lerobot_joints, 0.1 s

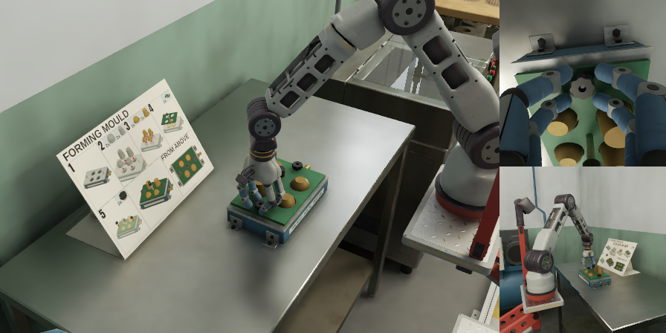R joints -36 33 106 0 40 41, 713 317 80, 1 0 -100, 100 -9 1, 22, tips 18 -18 147, 18 21 147, -18 19 147, -18 -21 147. Torso joints 430. Base. Camera 189 1232 981, 42 -69 -60, -85 -52 0
{"j1.pos": -35.8, "j2.pos": 33.2, "j3.pos": 106.5, "j4.pos": -0.2, "j5.pos": 39.7, "j6.pos": 41.4, "grip.pos": 18, "thumb_x.pos": 18.4, "thumb_y.pos": -17.7, "thumb_z.pos": 146.5, "index_x.pos": 18.4, "index_y.pos": 20.7, "index_z.pos": 146.8, "middle_x.pos": -18.4, "middle_y.pos": 18.8, "middle_z.pos": 146.7, "ring_x.pos": -18.4, "ring_y.pos": -21.2, "ring_z.pos": 147.1, "t1.pos": 429.7, "forward.pos": 0.0, "left.pos": 0.0, "turn_left.pos": 0.0}

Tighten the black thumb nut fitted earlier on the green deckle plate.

{"j1.pos": -36.0, "j2.pos": 31.8, "j3.pos": 106.0, "j4.pos": -0.2, "j5.pos": 41.6, "j6.pos": 41.1, "grip.pos": 24, "thumb_x.pos": 18.5, "thumb_y.pos": -25.3, "thumb_z.pos": 146.6, "index_x.pos": 18.4, "index_y.pos": 25.1, "index_z.pos": 146.8, "middle_x.pos": -18.4, "middle_y.pos": 25.0, "middle_z.pos": 146.7, "ring_x.pos": -18.4, "ring_y.pos": -25.2, "ring_z.pos": 147.1, "t1.pos": 429.7, "forward.pos": 0.0, "left.pos": 0.2, "turn_left.pos": 0.0}
